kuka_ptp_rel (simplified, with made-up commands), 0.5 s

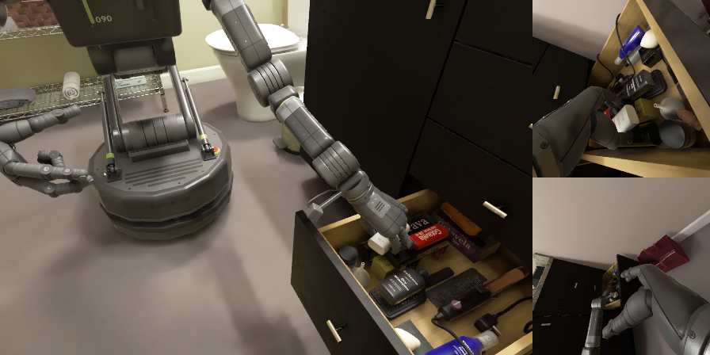R joints 51 43 -25 112 -95 40 -103, 604 -95 669, -1 100 -1, 90 0 -43, 96, tips 15 -12 123, 23 106 124, 6 106 125, -10 40 66, -21 39 60. L joints 66 16 -11 47 -18 -53 26, 735 432 364, -9 38 -92, -93 -36 -5, 39, tips 15 -19 124, 23 -73 126, 6 -74 125, -10 -40 66, -22 -39 59. Torso joints 16. Camera 1069 29 920, -73 27 -63, 36 93 -1

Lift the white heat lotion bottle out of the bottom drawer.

L: GRIP(21.5)
L: SET_thumb({thumb_x 1.8, thumb_y -20.1, thumb_z -5.8})
L: SET_index({index_x -0.4, index_y 7.8, index_z -2.8})
L: SET_middle({middle_x 0.0, middle_y 8.9, middle_z -3.0})
L: SET_ring({ring_x 0.0, ring_y 0.0, ring_z -3.1})
L: SET_little({little_x 0.8, little_y 0.0, little_z -2.1})
